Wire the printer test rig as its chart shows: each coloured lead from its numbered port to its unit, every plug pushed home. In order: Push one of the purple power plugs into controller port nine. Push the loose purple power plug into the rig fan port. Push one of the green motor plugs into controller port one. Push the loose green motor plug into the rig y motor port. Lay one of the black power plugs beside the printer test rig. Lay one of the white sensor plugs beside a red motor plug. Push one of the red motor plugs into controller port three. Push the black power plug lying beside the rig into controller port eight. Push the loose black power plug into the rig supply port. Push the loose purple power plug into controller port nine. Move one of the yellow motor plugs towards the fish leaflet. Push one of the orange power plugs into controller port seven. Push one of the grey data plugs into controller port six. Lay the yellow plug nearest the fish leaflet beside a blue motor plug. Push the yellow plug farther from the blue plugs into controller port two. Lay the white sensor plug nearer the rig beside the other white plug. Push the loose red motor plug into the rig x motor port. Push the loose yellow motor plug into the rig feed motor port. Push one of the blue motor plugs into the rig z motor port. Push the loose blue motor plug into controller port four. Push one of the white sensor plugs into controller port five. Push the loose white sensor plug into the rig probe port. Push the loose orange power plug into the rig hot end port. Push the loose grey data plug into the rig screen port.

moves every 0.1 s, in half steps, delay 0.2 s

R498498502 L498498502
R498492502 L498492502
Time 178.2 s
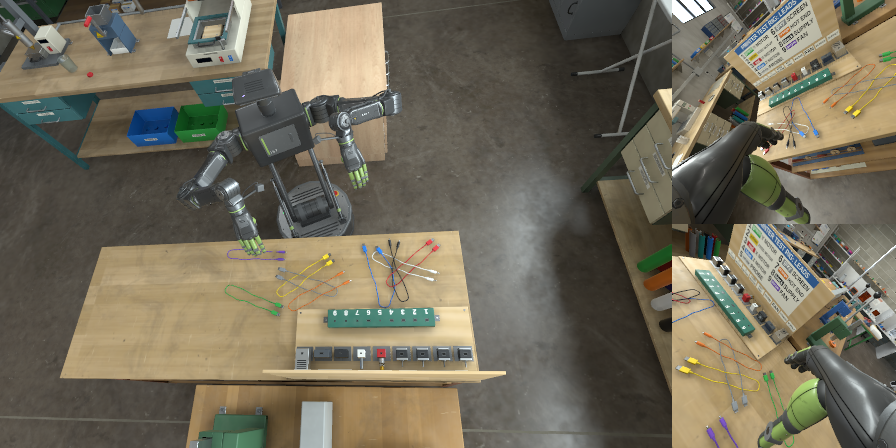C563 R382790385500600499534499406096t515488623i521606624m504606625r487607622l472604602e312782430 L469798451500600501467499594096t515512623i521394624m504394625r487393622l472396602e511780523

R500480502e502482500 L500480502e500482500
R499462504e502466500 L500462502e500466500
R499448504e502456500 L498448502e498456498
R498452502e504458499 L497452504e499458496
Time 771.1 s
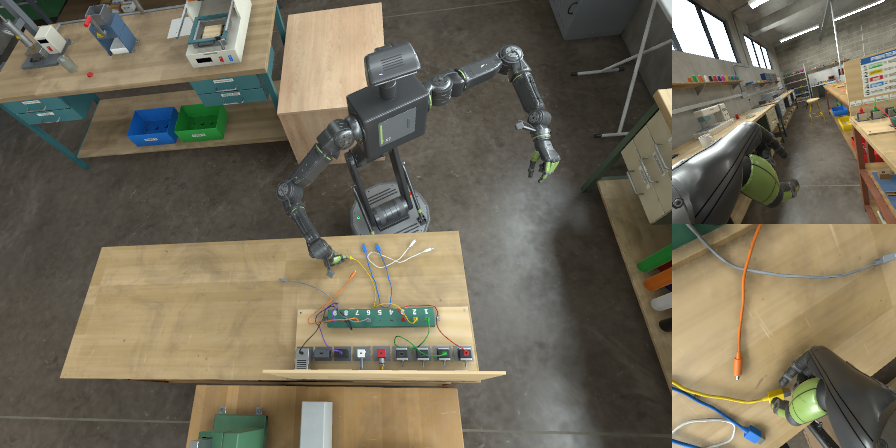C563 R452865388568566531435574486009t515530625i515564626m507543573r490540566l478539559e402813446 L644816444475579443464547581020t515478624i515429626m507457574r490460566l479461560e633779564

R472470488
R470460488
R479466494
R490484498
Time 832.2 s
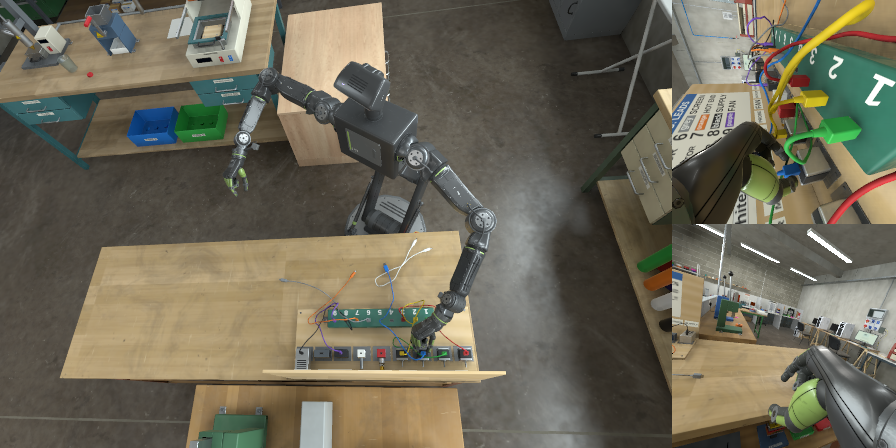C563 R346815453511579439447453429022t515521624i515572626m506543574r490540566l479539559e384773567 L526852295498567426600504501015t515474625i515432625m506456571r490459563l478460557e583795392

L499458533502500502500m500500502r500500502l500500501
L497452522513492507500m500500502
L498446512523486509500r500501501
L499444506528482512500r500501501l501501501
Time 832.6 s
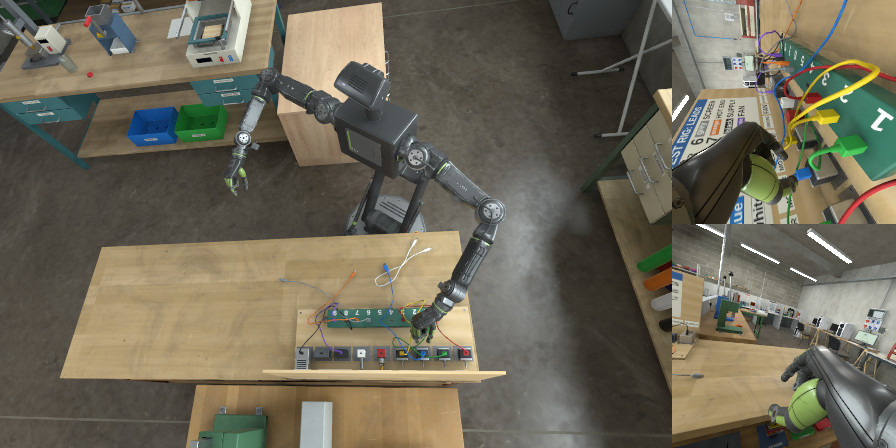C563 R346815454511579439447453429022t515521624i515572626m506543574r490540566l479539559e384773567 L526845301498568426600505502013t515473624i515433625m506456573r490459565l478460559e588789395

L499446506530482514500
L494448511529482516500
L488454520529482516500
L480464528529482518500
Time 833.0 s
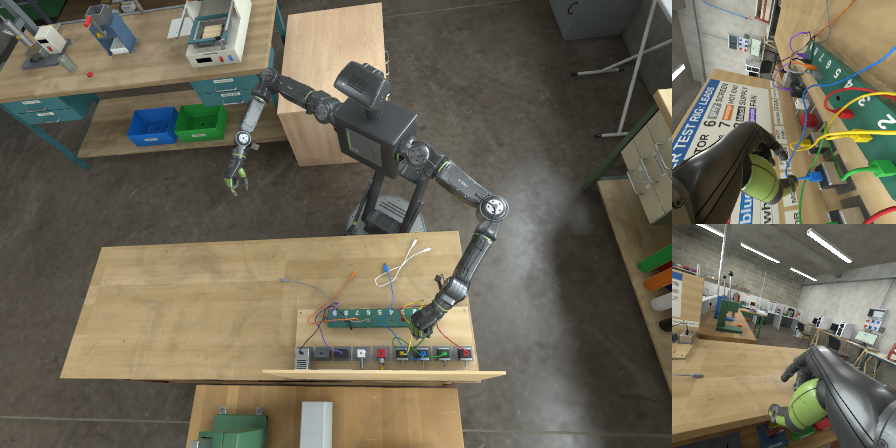C563 R346815453511579439447453429022t515521624i515572626m506543574r490540566l479539559e384773567 L525834303500581442598512517013t515473624i515433625m506456574r490460566l479461560e589785395

L472474535527484520500
L472478537526484522500
L472480537526486522500
L472480537524486523500
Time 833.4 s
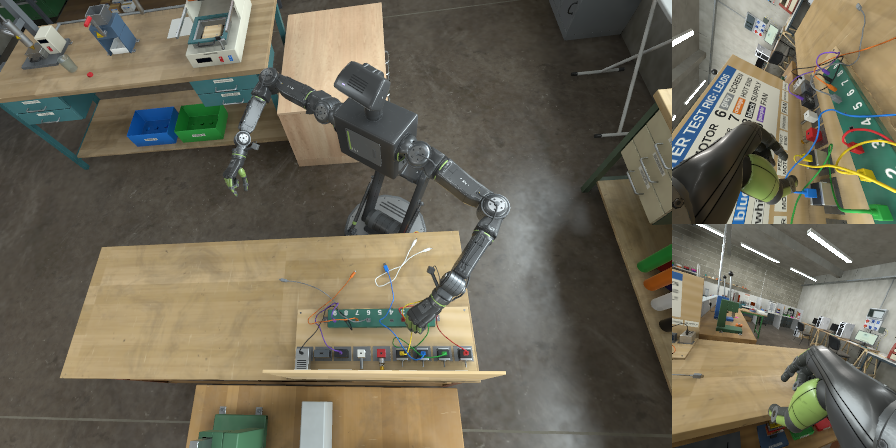C563 R346815454511579439447453429022t515521624i515572626m506543574r490540566l479539559e384773567 L520828309494591459592520532013t515473624i515433625m506456574r490460566l479461560e590783395

L474480537524486523500
L476480538523486525500
L474480537523488527500
L474480537521488529500
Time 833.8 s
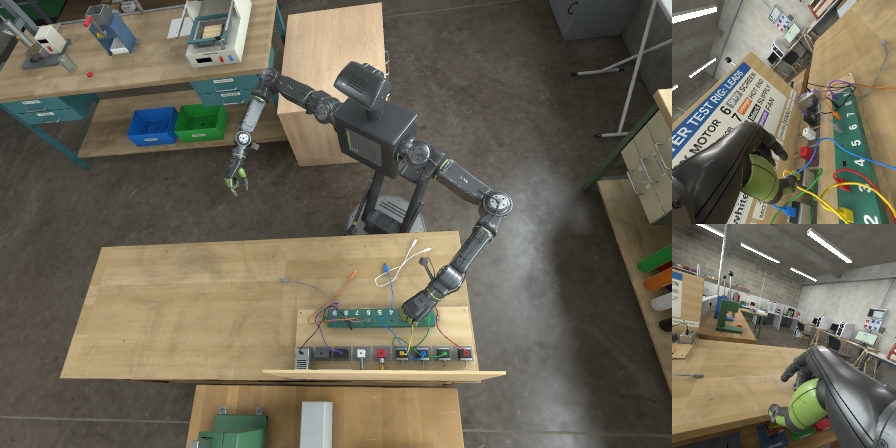C563 R346815454511579439447453429022t515521624i515572626m506543574r490540566l479539559e384773567 L513824318482595475584528547013t515473624i515433625m506456574r490460566l479461560e591782397

L476482538519488528500
L476484538518488530500
L476482538516490532500
L475482540516490532500
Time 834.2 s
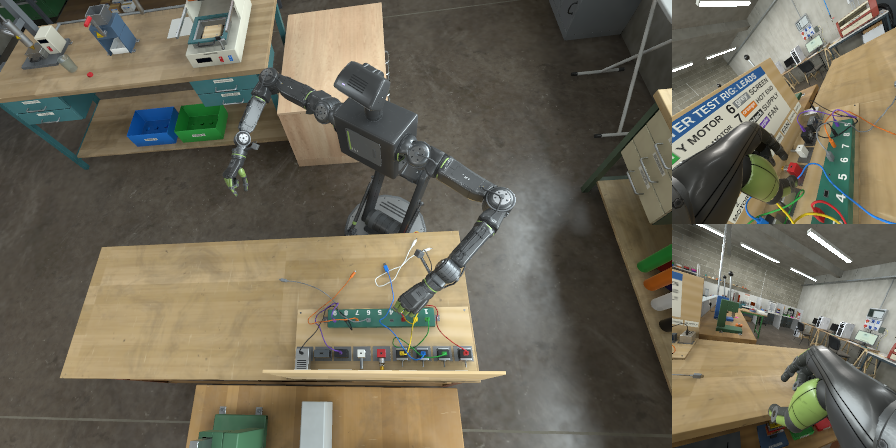C563 R346815453511579439447453429022t515521624i515572626m506543574r490540566l479539559e384773567 L507820326464592487572536559013t515473624i515433625m506456574r490460566l479461560e594779400

L475482540514492531500
L475484540511494527500
L476484538508494520500
L485490523504496511500
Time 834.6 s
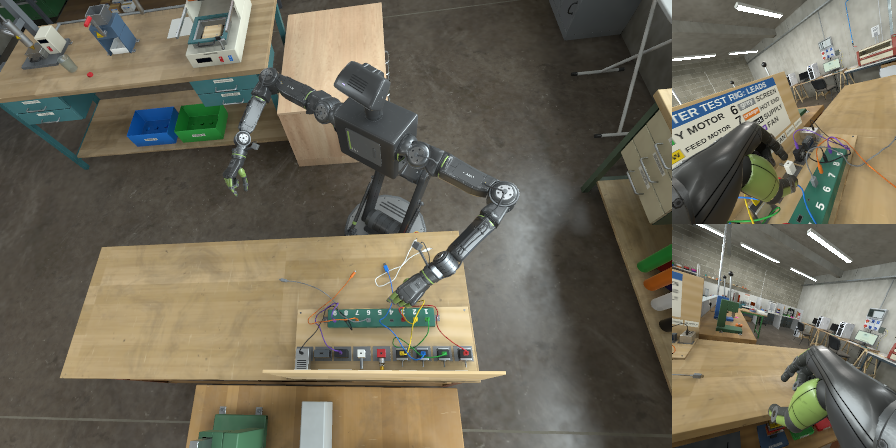C563 R346815454511579439447453429022t515521624i515572626m506543574r490540566l479539559e384773567 L501817334444583493558545568013t515473624i515433625m506456574r490460566l479461560e597777403

L494494509
hold
hold
hold
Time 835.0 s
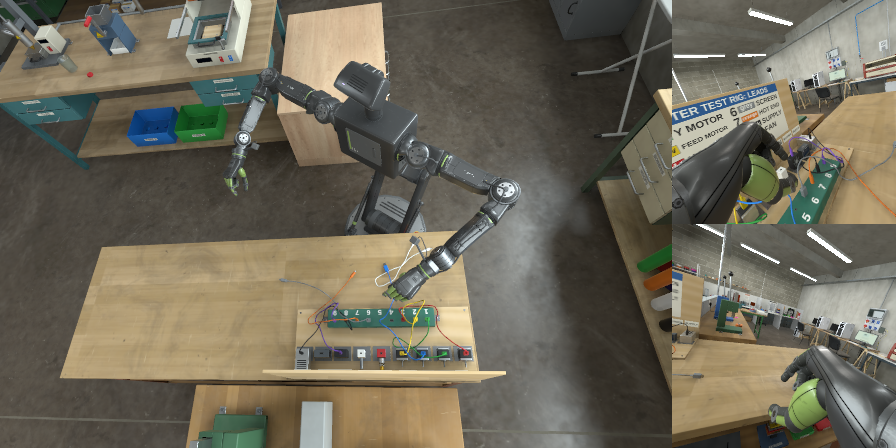C563 R346815454511579439447453429022t515521624i515572626m506543574r490540566l479539559e384773567 L498815338439579494553547571013t515473624i515433625m506456574r490460566l479461560e598775405

hold
B500500502
B500499507
B500498516
B501497525
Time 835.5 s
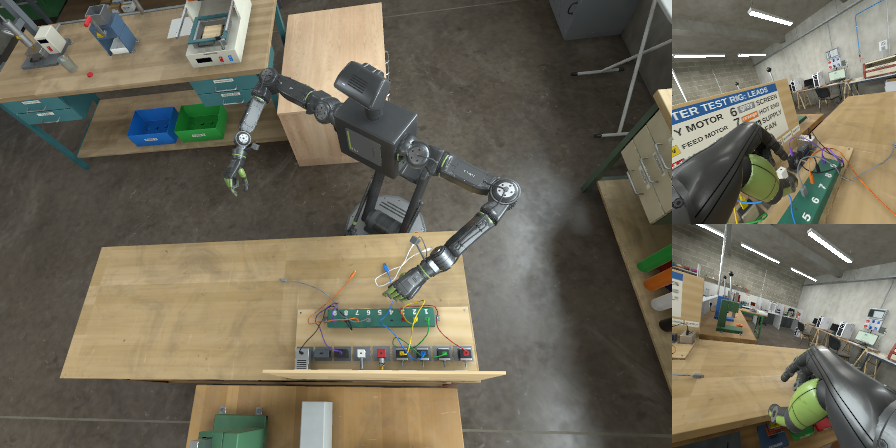C563 R346815453511579439447453429022t515521624i515572626m506543574r490540566l479539559e384773566 L498815338439579494553547571013t515473624i515433625m506456574r490460566l479461560e598775405

B501496533
B501495540
B501494548
B501493555
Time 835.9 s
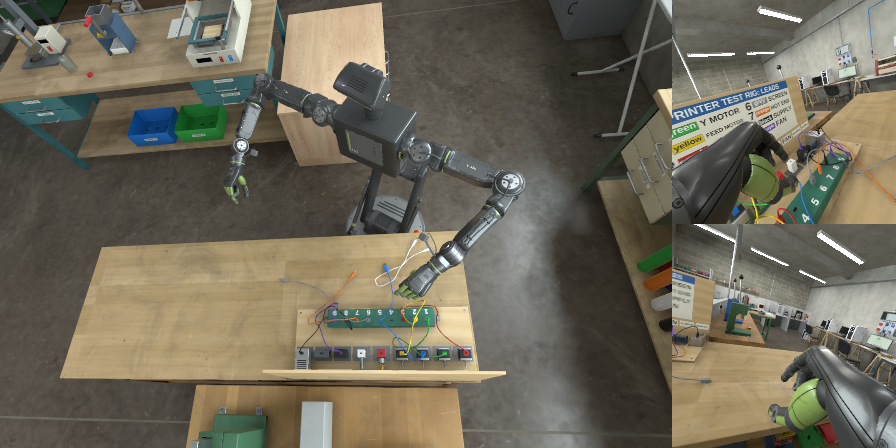C563 R349815439517579441454453424022t515521624i515572626m506543574r490540566l479539559e376773555 L512815340440579488546547576013t515473624i515433625m506456574r490460566l479461560e605775416

B501492561
B502492566
B502491571
B502491576
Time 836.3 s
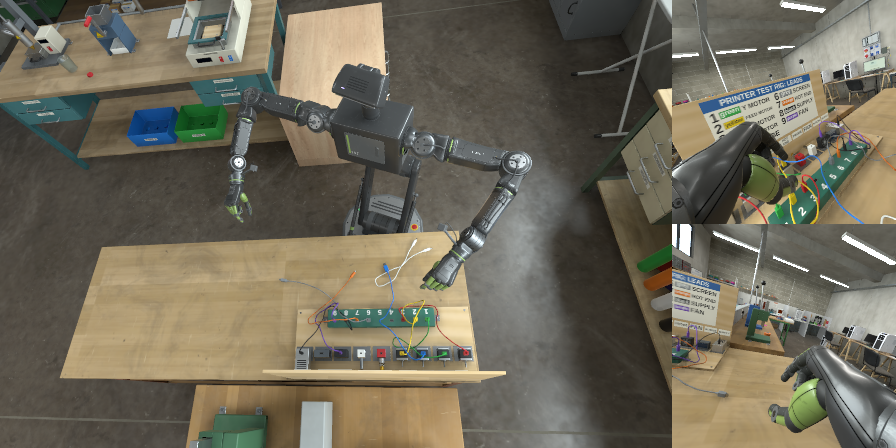C563 R358815415528579445468453417022t515521624i515572626m506543574r490540566l479539559e364773534 L536815346443579477532547583013t515473624i515433625m506456574r490460566l479461560e614775438

L500500502 B502491579
B503490581
B502490583
B502490583
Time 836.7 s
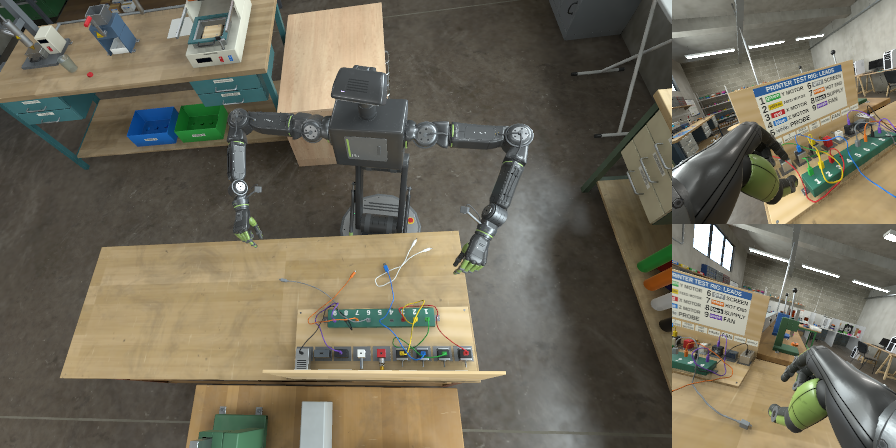C563 R377815386540579453488453412022t515521624i515572626m506543574r490540566l479539559e354773503 L566815361450579465512547588013t515473624i515433625m506456574r490460566l479461560e620775468

B502490583
B502490582
B502490580
B502490577
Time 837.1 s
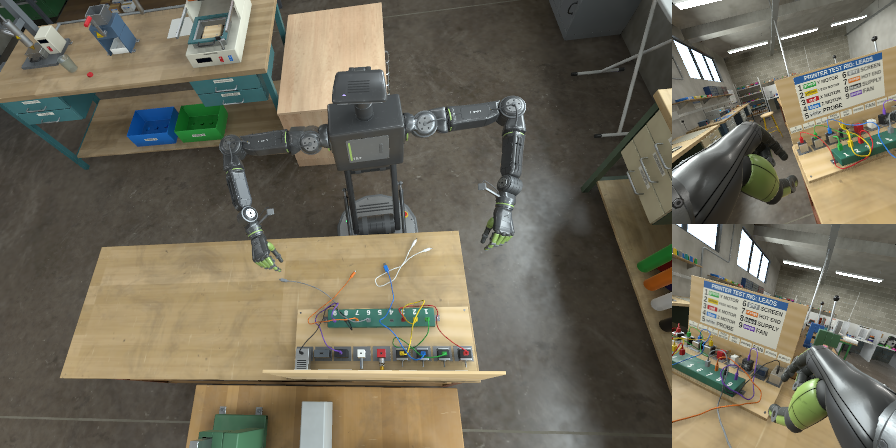C563 R403815361550579464511453412022t515521624i515572626m506543574r490540566l479539559e352773469 L593815384460579453489547588013t515473624i515433625m506456574r490460566l479461560e619775501

B502491573
B502492569
B502492563
B502493557
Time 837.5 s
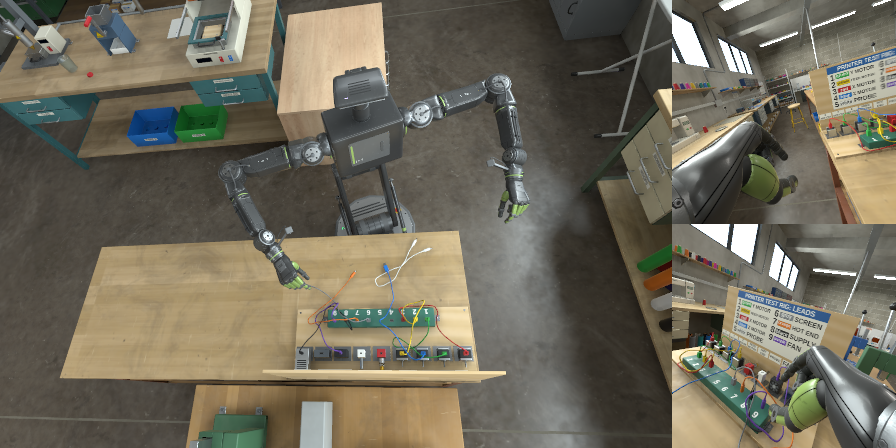C563 R428815347556579475528453416022t515521624i515572626m506543574r490540566l479539559e356773446 L609815406470579446473547584013t515473624i515433625m506456574r490460566l479461560e613775523

B501494551
B501494544
B501495536
B501497528
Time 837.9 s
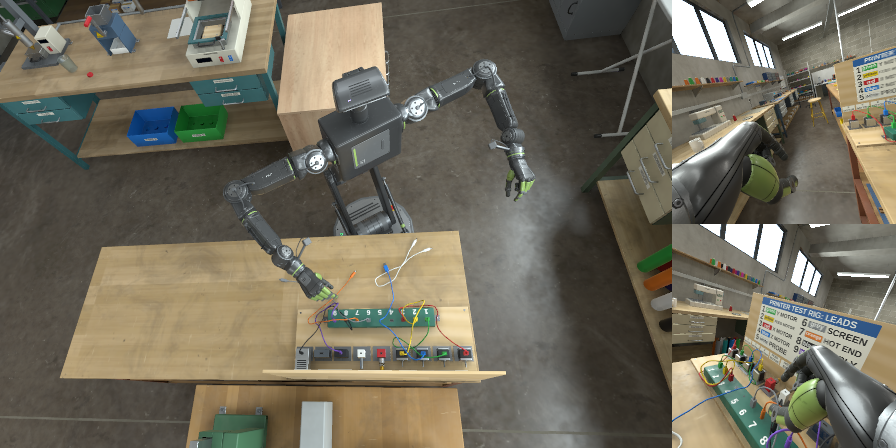C563 R453815338560579485542453422022t515521624i515572626m506543574r490540566l479539559e366773419 L620815428480579442458547578013t515473624i515433625m506456574r490460566l479461560e601775547

B500498520
B500498511
hold
hold
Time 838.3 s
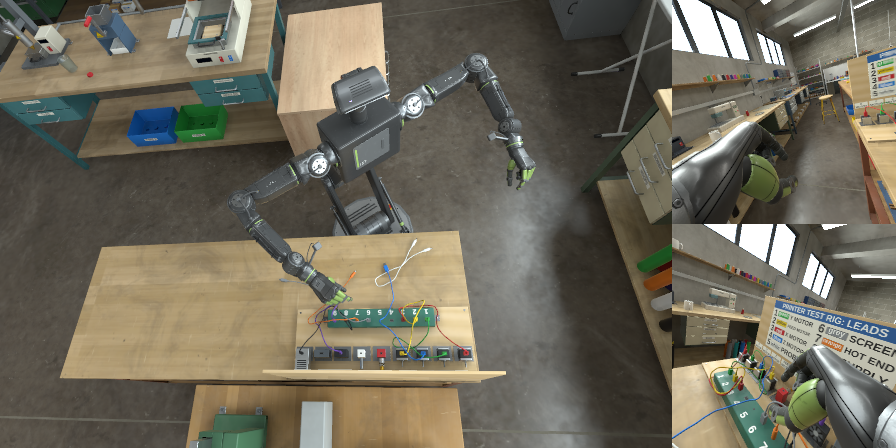C563 R462815336561579489547453425022t515521624i515572626m506543574r490540566l479539559e370773411 L623815437484579441453547575013t515473624i515433625m506456574r490460566l479461560e597775554

hold
hold
R512510513502492500500t500504500i500497500
R523524525506484501500t501507499i501494499
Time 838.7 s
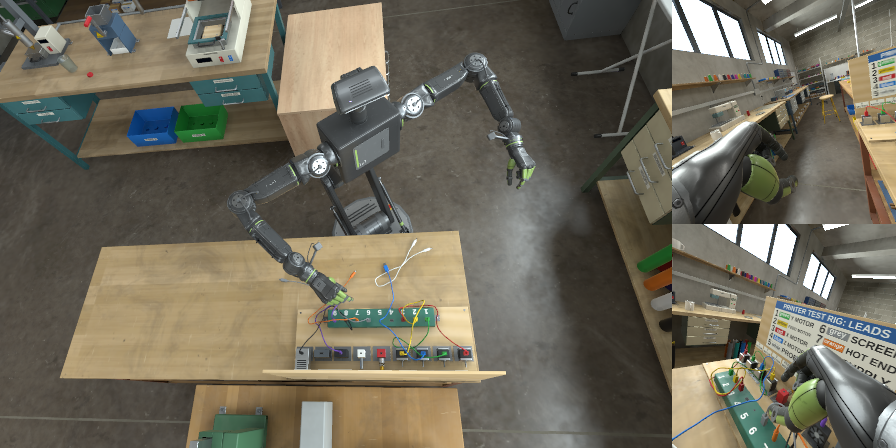C563 R462815336561579489547453425022t515521624i515572626m506543574r490540566l479539559e369773411 L623815437484579441453547575013t515473624i515433625m506456574r490460566l479461560e597775554

R530530531510474502500t500503500i500497500
R532528531514468503500t501507498i501492498m500500499r500500499l500500499
R534526532514466503500t500499500i500501500m500501500r499500500l500500501
R536526534513466505500l500500501
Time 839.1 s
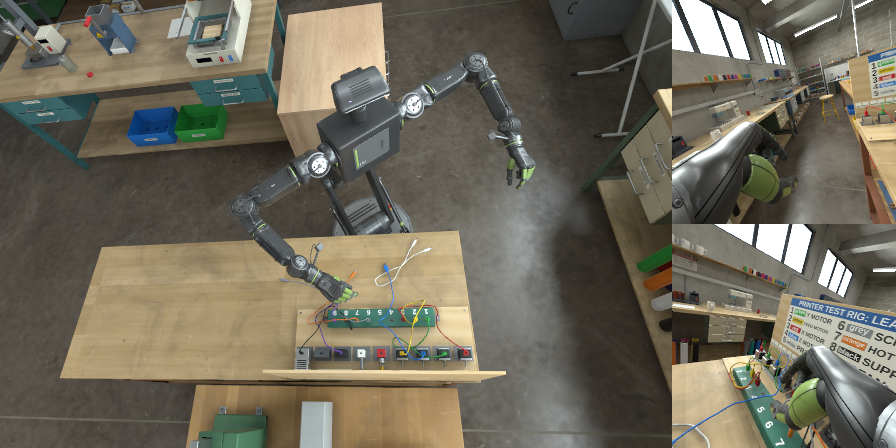C563 R467820341560580502558458431015t515525624i515568625m506543574r490540566l479539559e371777409 L623815437484579441453547575013t515473624i515433625m506456574r490460566l479461560e597775554

R538524534513466505500i499504501m500500501r500500501
R538522534513466505500
R537522536513464507500
R539522537511464508500
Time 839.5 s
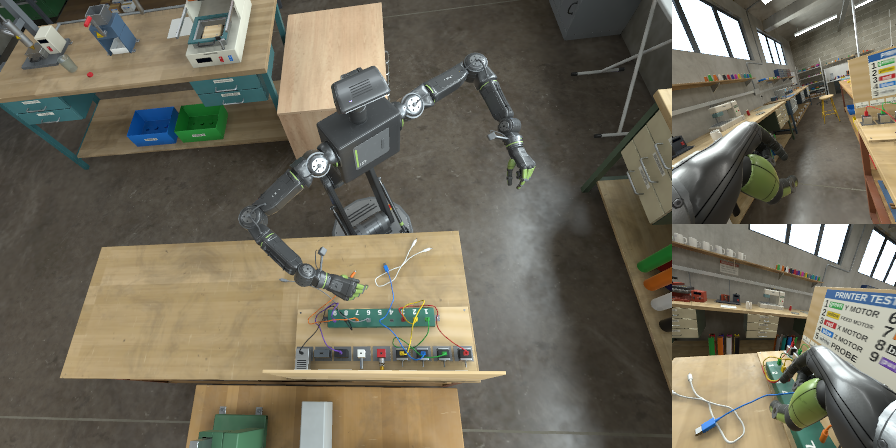C563 R476827350553580528578468446016t515525624i515569625m506544574r490540566l479539560e378790401 L623815437484579441453547575013t515473624i515433625m506456574r490460566l479461560e597775554

R539522537511466508500l500500499
R537524536511466508500
R537528536510466510500
R538532534510466510500
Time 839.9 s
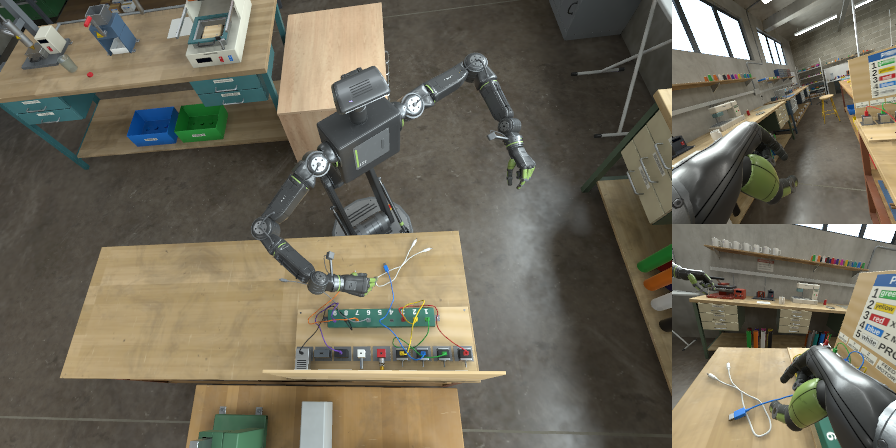C563 R483832357540580544590476463016t515525624i515569625m506543574r490540566l479539560e386797396 L623815437484579441453547575013t515473624i515433625m506456574r490460566l479461560e597775554

R534534532510466510500
R533538529510466512500
R529542527508466512500e573518472
R526546524506466511500e577516473
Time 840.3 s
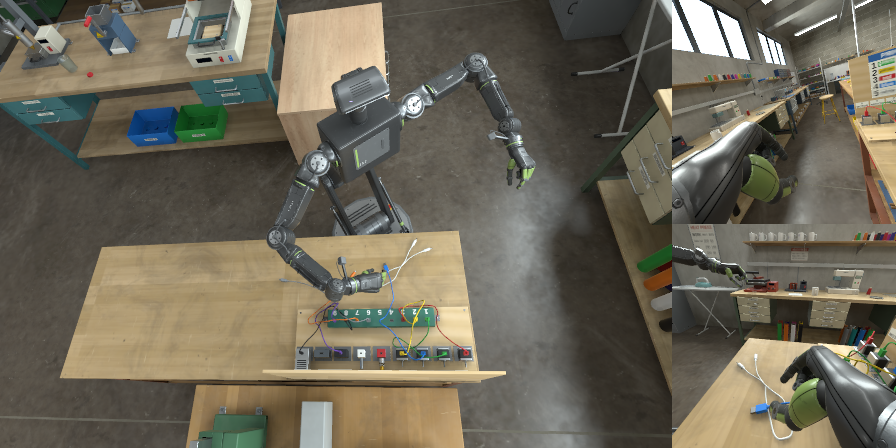C563 R490839365520579558598485486017t515525624i515569625m506543574r490540566l478539559e399804389 L623815437484579441453547575013t515473624i515433625m506456574r490460566l479461560e596775554

R522550521505466513500e580516478
R521552519505468513500
R514552513504472511500
R509552508502478509500
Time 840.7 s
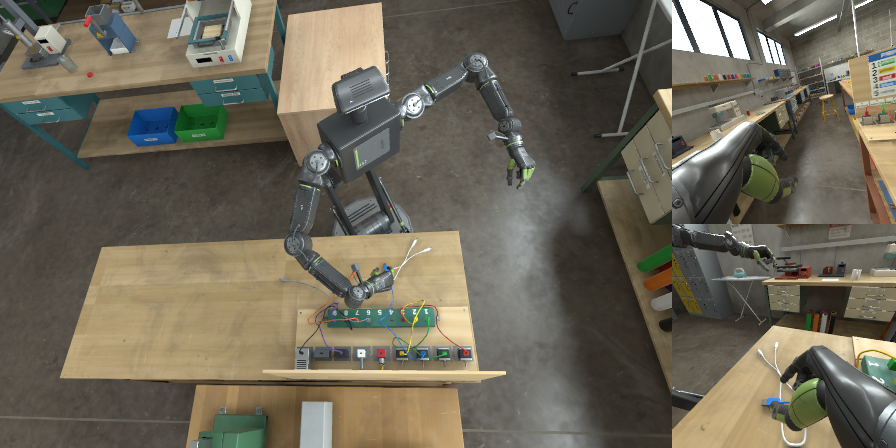C563 R495851370494576565599496513017t515525624i515569625m506543574r490540566l478539559e420809383 L623815437484579441453547575013t515473624i515433625m506456574r490460566l479461560e596775555

R503532505
hold
hold
hold
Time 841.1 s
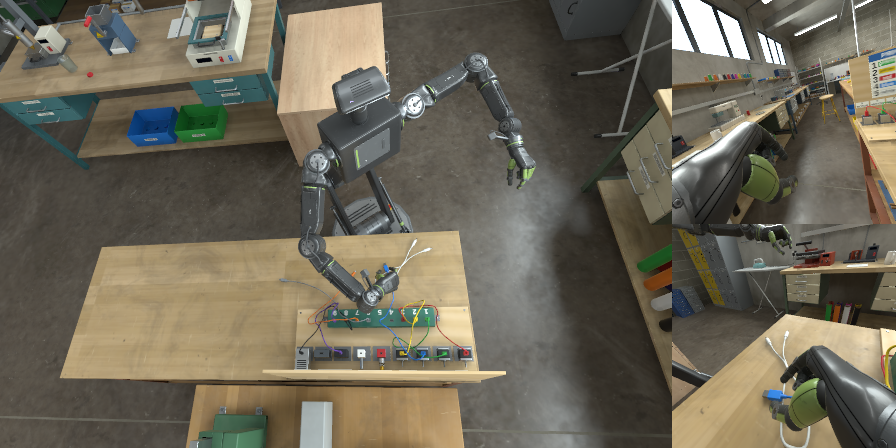C563 R496858371485574565597499523017t515525624i515569625m506543574r490540566l478539559e428811383 L623815437484579441453547575013t515473624i515433625m506456574r490460566l479461560e596775555

hold
hold
R505516517496496499500
R510532533494492499500
R508536528494490499500
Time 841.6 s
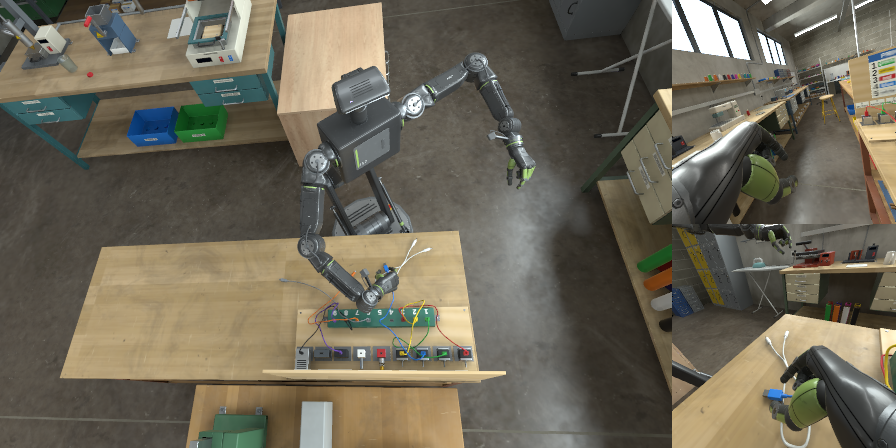C563 R496858371485575565597499523017t515525624i515569625m506543574r490540566l478539559e428811383 L623815437484579441453547575013t515473624i515433625m506456574r490460566l479461560e596775555

R501530513494492499500
R500524502496496499500
R498518500498498500500
R498510502
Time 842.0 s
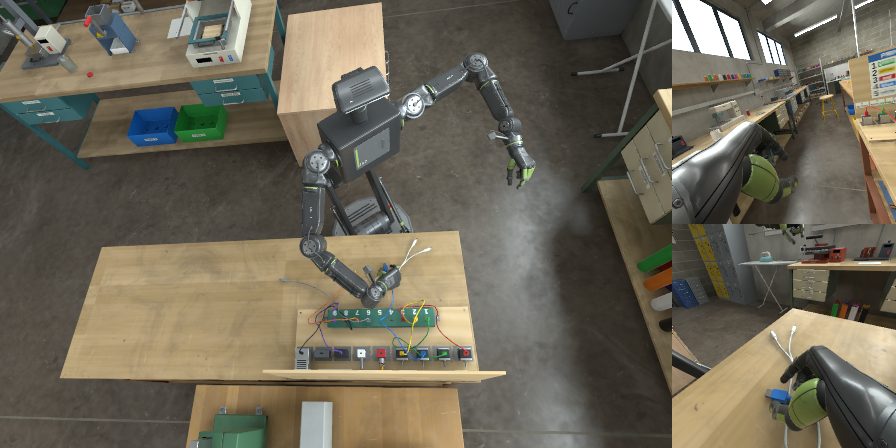C563 R498866376482578560596500529017t515525624i515569625m506543574r490540566l478539559e429815384 L623815437484579441453547575013t515473624i515433625m506456574r490460566l479461560e596775555

hold
hold
hold
R496502501t500504500i500495500
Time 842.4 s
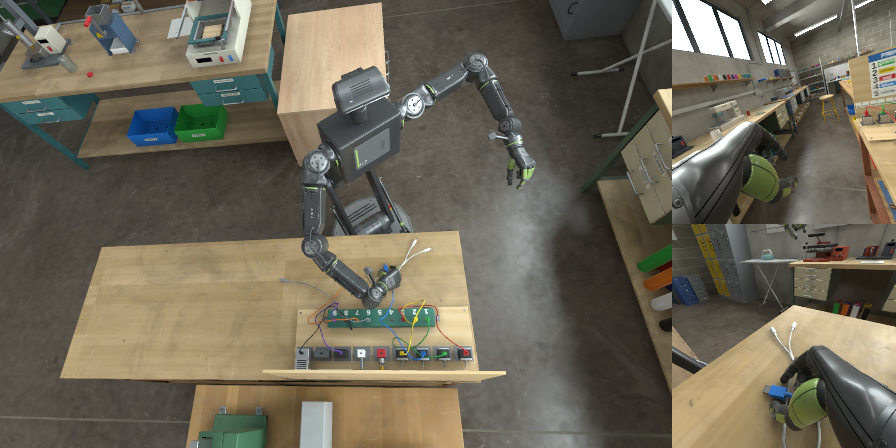C563 R498868375481578560596500530016t515525624i515569625m506543574r490540566l478539559e430815385 L623815437484579441453547575013t515473624i515433625m506456574r490460566l479461560e596775555

R496504501
Ri500495500
Rt499503501i500494500
Rt499503501i500494500
Rt499504500i500493499
